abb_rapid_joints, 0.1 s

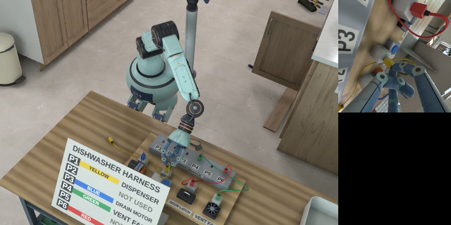R joints -50 33 84 -78 46 103, 547 421 101, 79 -3 -62, 62 -3 79, 13, tips 0 28 102, 7 -1 141, -7 -1 141. Torso joints 152. Base. Camera 1374 736 1333, -64 -26 -72, -46 88 9
MoveAbsJ [-49.9,32.7,84.1,-77.8,45.8,103.2], vmax, fine, tool0;
g_MoveTo 12.5;
Set_thumb [0.0,28.3,101.5];
Set_index [7.2,-1.0,141.4];
Set_middle [-7.1,-1.1,141.5];
Set_torso [151.6];
Set_base [0.0,0.0,0.0];

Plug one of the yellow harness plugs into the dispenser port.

MoveAbsJ [-49.9,33.4,84.6,-78.6,45.5,104.4], vmax, fine, tool0;
g_MoveTo 20.8;
Set_thumb [0.0,28.3,101.8];
Set_index [-12.6,-5.1,127.7];
Set_middle [12.8,-4.3,128.3];
Set_base [0.0,-0.1,0.0];
